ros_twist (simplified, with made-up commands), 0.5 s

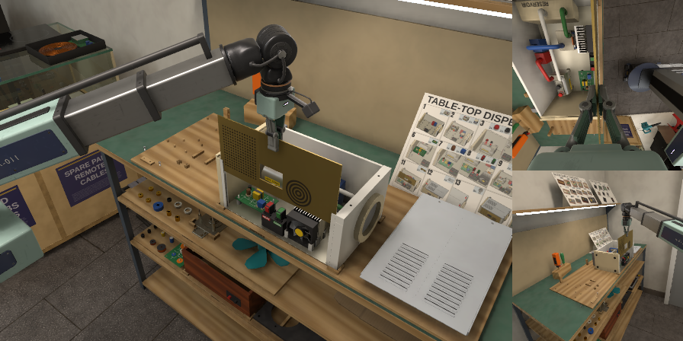R 607 -443 306, 0 0 -100, -100 0 0, 2. Base. Camera -32 -926 829, 61 52 -60, 63 -77 -2

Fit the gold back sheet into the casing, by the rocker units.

twist: {linear: {x: -0.001, y: 0.000, z: -0.145}, angular: {x: 0.00, y: 0.00, z: 0.00}}
gripper: {position: 0.000}
cmd_vel: {linear: {x: 0.000, y: 0.000}, angular: {z: 0.000}}
